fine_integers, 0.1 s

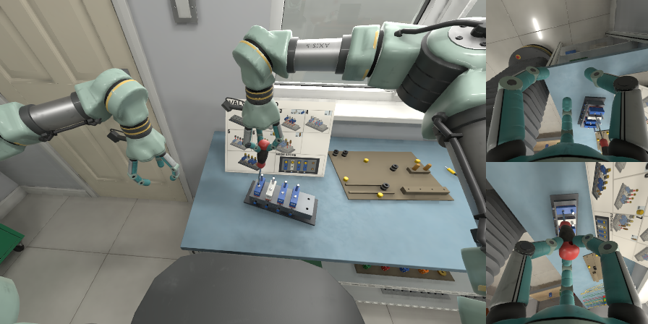R 515 -12 1040, 7 -11 -99, 65 -75 13, 19, tips 0 -15 144, 16 9 146, -16 9 145. L 439 274 980, 1 0 -100, 95 32 0, 63, tips 0 39 147, 34 -20 147, -34 -20 146. Base. Head 5 46. Camera 107 9 1393, 69 6 -72, 8 -100 0
51493,-1222,104040,28245,10589,391,1859,0,-1516,14424,1627,942,14571,-1558,888,14453,43935,27444,97983,18268,25502,37,6279,0,3916,14665,3411,-1987,14687,-3430,-1968,14619,0,0,0,815,7981

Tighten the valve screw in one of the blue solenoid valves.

51333,-1393,104113,25395,16421,769,367,0,-553,13950,-142,-50,13514,-64,371,13748,43939,27427,97974,18268,25504,41,6282,0,3915,14664,3400,-1991,14694,-3408,-1946,14613,3,-7,-1,808,7981
